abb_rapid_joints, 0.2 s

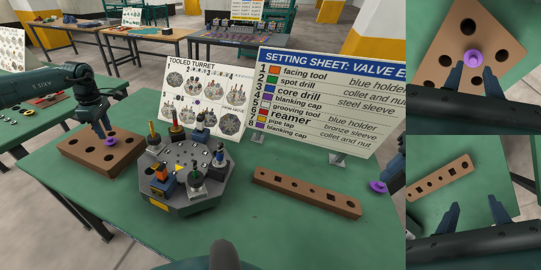R joints 114 83 -101 120 99 -100 70, 352 -372 212, 0 0 -100, -54 -84 0, 54. L joints 97 49 -107 64 -80 82 -72, 559 402 115, -1 -1 -100, -100 -9 1, 38. Torso joints 388. Base. Head 6 40. Camera 114 8 506, 76 7 -65, 10 -100 0
T_ROB_R: MoveAbsJ [114.2,82.9,-100.6,119.5,99.1,-100.2,69.7], vmax, fine, tool0;
T_ROB_R: g_MoveTo 54.5;
T_ROB_L: MoveAbsJ [96.9,49.2,-106.8,63.6,-80.3,82.0,-72.0], vmax, fine, tool0;
T_ROB_L: g_MoveTo 37.7;
Set_torso [388.3];
Set_base [0.0,0.0,0.0];
Set_head [5.6,40.2];

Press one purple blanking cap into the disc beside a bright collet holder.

T_ROB_L: MoveAbsJ [96.9,49.2,-107.0,63.9,-80.2,81.7,-72.0], vmax, fine, tool0;
Set_head [5.5,40.2];
